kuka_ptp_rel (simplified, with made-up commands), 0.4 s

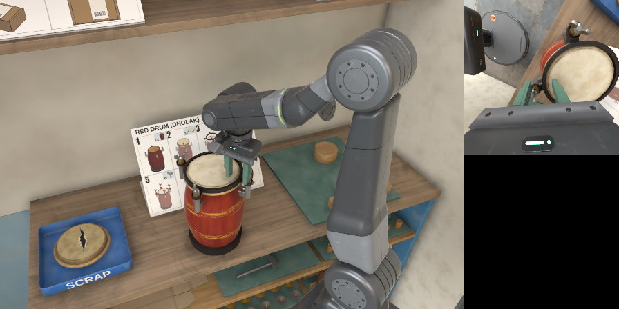R joints -8 18 98 0 65 82, 451 -12 297, 0 0 -100, 96 28 0, 42. Torso joints 474. Base. Camera -112 510 967, 59 -52 -62, -66 -75 0

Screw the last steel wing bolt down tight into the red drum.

PTP_REL {A1 1.76, A2 3.24, A3 -4.32, A4 0.17, A5 1.08, A6 -4.44}
